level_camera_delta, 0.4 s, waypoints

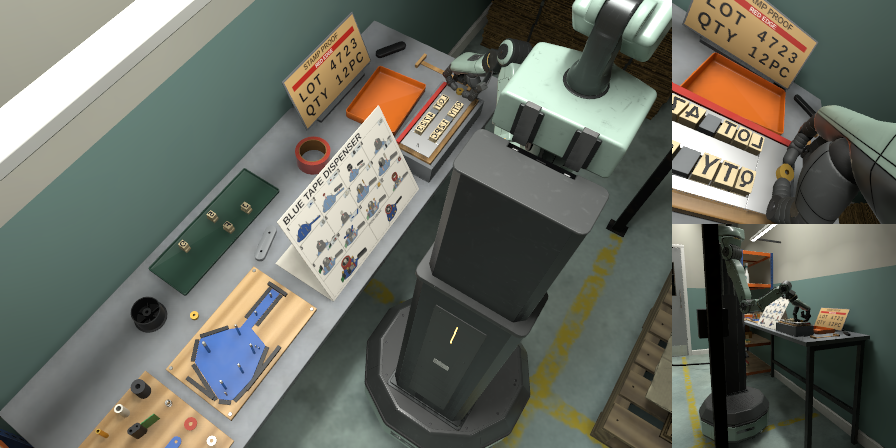R 338 1357 1221, 0 100 0, -66 0 75, 9, tips 22 36 129, 24 76 130, 8 53 76, -13 51 69. Base. Camera 2296, -2 87 50, 100 2 0

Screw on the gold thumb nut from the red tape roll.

R497500501500424501499t500501499i500500500m500500513r500498511 B500500500
